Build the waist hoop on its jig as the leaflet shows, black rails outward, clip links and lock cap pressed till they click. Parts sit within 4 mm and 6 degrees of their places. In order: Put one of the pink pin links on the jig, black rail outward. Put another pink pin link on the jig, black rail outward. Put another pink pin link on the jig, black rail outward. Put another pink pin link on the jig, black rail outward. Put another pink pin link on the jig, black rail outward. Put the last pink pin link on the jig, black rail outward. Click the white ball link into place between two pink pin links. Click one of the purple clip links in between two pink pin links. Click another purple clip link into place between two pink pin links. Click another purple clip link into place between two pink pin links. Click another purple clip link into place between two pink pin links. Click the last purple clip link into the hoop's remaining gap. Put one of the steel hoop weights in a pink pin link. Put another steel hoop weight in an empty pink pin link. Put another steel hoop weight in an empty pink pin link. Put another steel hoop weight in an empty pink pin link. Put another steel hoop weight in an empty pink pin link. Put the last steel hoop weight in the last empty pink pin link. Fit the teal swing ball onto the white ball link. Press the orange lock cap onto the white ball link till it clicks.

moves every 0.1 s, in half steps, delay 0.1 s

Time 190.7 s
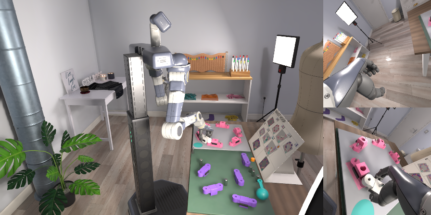C522 R565697583500600500582500557038t516518625i525571625m509571625r490543556l478541551e504634501 L510656717500600500409500458049t515485624i521421625m504421625r488421622l472419609e490644645

R498490500t500497500m498506501r500498506l500498505
R498470500r500499504
R498450494500502500500t499502500m499499500l500500502
R498434476500510500500r500500502l501500502
R493428449500522500500
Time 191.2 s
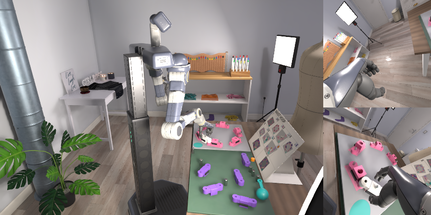C522 R565689582500600500583500556050t515514624i524579625m507579625r490540561l478539556e504634500 L510656717500600500409500458049t515485624i521421625m504421625r488421622l472419609e490644645

R489452413500540500500r500500502e451458459
R488482381500554500500r500500502l500500502e429442455
R484498367500560500500r500500502e412434468
R485500365498562500500r500500502e405434488
R484500367498562500500e409440506
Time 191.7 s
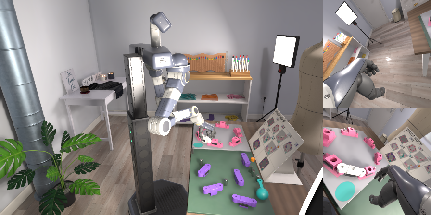C522 R562681554500600500599500515049t515515624i524579625m507578625r490540565l479539559e488621490 L510656717500600500409500458049t515485624i521421625m504421625r488421622l472419609e491644646

R484500367500562500500e417446519
R486500367500562500500e428458527
R486500367498562500500e444470532
R486500367498562500500e458482533
R487500365500560500500e470492532
